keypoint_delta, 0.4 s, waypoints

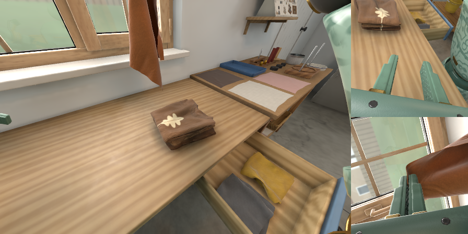R -81 -154 481, -38 32 87, 14 95 -29, 2. L -338 149 150, 89 45 13, 14 1 -99, 35. Base. Head -23 40. Camera 1139, 0 64 76, 100 0 0

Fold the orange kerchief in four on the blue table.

R500500500501504499500495502 L500500500 B499508546
